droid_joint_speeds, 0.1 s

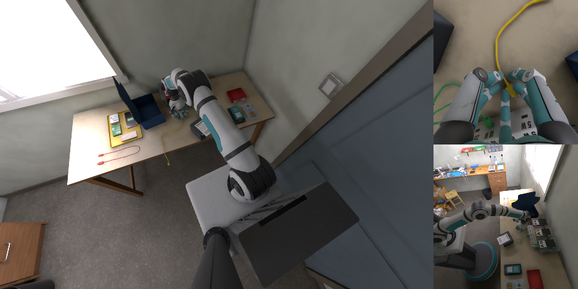R joints -8 67 60 1 62 6, 702 93 874, -16 0 -99, 99 2 -16, 27, tips 0 -21 147, 20 -7 147, 14 18 147, -13 17 147, -19 -6 146. Torso joints 766. Base. Camera 1 159 1692, 41 -21 -89, -44 -90 0

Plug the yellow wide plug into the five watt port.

[0.03, 0.09, -0.15, 0.08, 0.09, 0.25, 0.92, 0.000, 0.000, 0.000, 0.000, 0.000, 0.000, 0.000, 0.000, 0.000, 0.010, 0.000, 0.000, 0.000, 0.000, 0.000, 0.000, 0.000, 0.000, 0.00]
